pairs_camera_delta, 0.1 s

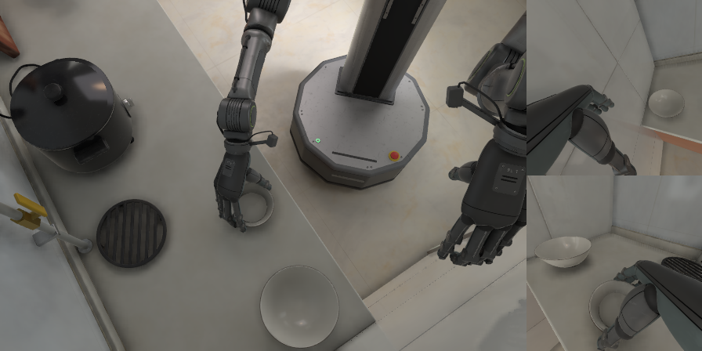R -21 75 1105, 41 55 72, -57 78 -27, 106, tips 13 -4 149, 27 124 148, 4 117 152, -17 109 148, -34 124 122. L 308 61 704, 0 33 95, 22 -92 32, 114, tips 18 13 147, 25 -124 148, 5 -124 149, -15 -125 145, -33 -123 122. Camera 1918, 0 -33 -94

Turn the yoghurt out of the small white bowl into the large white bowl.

R: position x=+0 y=-2 z=-9 grip=-15 thumb thumb_x=-2 thumb_y=+30 thumb_z=+2 index index_x=-2 index_y=-11 index_z=+2 middle middle_x=+1 middle_y=-12 middle_z=+0 ring ring_x=+1 ring_y=-12 ring_z=+0 little little_x=+0 little_y=+2 little_z=-1 | L: position x=+0 y=+0 z=+0 rotation rx=-0.1 ry=-0.1 rz=+0.0
